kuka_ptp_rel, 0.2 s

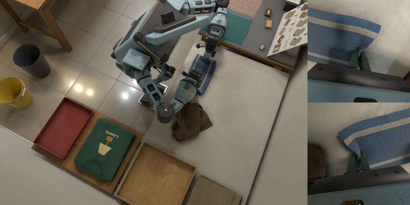R joints 122 40 -93 126 87 -79 85, 411 -112 18, 1 14 -99, 0 99 14, 12. L joints 117 43 -88 127 -95 82 -96, 408 124 19, 2 -15 -99, 0 99 -15, 8. Torso joints 296. Base. Camera 548 -854 1543, -20 31 -93, 89 46 -4

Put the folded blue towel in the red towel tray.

R: PTP_REL {A1 0.30, A2 0.52, A3 0.72, A4 0.23, A5 1.01, A6 0.01, A7 -0.35}
R: GRIP(6.9)
L: PTP_REL {A1 0.45, A2 0.25, A3 0.74, A4 0.21, A5 1.06, A6 0.15, A7 -0.09}
L: GRIP(5.8)
